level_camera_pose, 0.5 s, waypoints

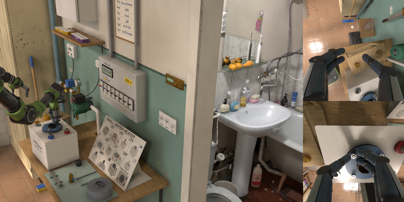R -607 970 1907, 1 100 -1, 70 -1 -72, 12, tips 0 -15 145, 12 14 147, -12 13 146. L -866 886 2090, 11 94 33, 91 -22 35, 42, tips 0 30 146, 12 -28 146, -12 -29 147. Base. Camera 1207, 0 40 92, 100 -1 0
R348742727501600499570499428012t500500500i500500500m500500500 L283721772511594533591478535042t500500500i500500500m500500500 B500500500

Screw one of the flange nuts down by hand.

R348743727500600500599500512005i500492500m500496500 Lt500500499
